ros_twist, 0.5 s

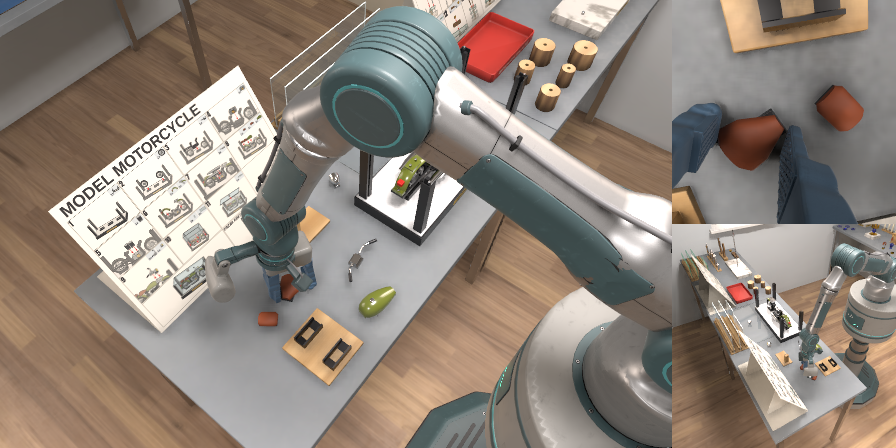R 584 115 774, 3 8 -100, 44 89 9, 54. Base. Camera 195 397 1706, 36 -42 -83, -78 -63 -2

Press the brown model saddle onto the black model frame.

twist: {linear: {x: -0.001, y: -0.003, z: 0.041}, angular: {x: 0.00, y: 0.00, z: 0.02}}
gripper: {position: 0.041}
cmd_vel: {linear: {x: 0.000, y: 0.000}, angular: {z: 0.000}}
